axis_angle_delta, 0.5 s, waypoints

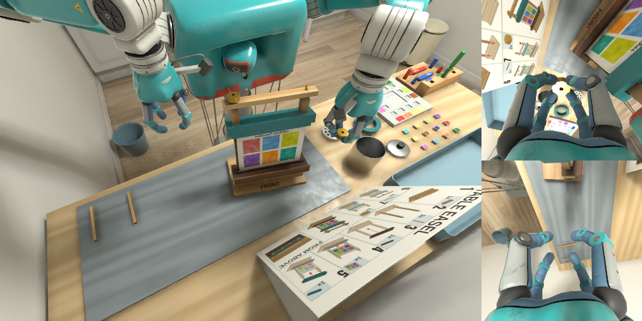R 408 -291 306, 0 0 -100, 59 -81 0, 40, tips 0 -27 123, 27 0 123, 0 27 123, -27 0 123. L 540 60 248, 5 -3 -100, -33 -94 2, 21, tips 0 17 123, 18 0 122, 0 -18 122, -17 0 123. Base. Camera 772 -273 646, -52 19 -83, 37 93 -2

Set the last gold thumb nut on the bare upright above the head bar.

right position: 0.0 0.0 0.0; gripper: 3.9; thumb: 0.0 0.0 0.0; index: 0.0 0.0 0.0; middle: 0.0 0.0 0.0; ring: 0.0 0.0 0.0
left position: -6.8 -2.3 12.8; rotation: -0.12 -0.09 0.99 29.7; gripper: 0.6; thumb: 0.0 -0.8 -0.4; index: -1.0 0.0 -0.5; middle: 0.0 1.2 -0.6; ring: 1.2 0.0 -0.5
base: 0.0 0.0 0.0
